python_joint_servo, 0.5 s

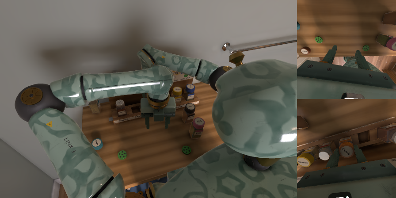R joints 110 -9 -85 47 -130 121 19, 585 60 110, -1 0 -100, 6 100 0, 45. L joints 130 31 -95 124 146 -103 108, 380 91 147, 0 1 -100, -26 -97 -1, 58. Torso joints 218. Base. Camera 60 209 609, 70 -19 -69, -28 -96 -2
right.servo_j([1.915, -0.161, -1.475, 0.827, -2.266, 2.113, 0.327])
right.gripper.move(0.045)
left.servo_j([2.272, 0.542, -1.657, 2.166, 2.552, -1.798, 1.888])
left.gripper.move(0.058)
torso.move(0.218)
base.move(0.000, 0.000, 0.000)

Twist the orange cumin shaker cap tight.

right.servo_j([1.895, -0.157, -1.432, 0.840, -2.322, 2.138, 0.567])
right.gripper.move(0.060)
left.servo_j([2.271, 0.543, -1.657, 2.167, 2.551, -1.798, 1.887])
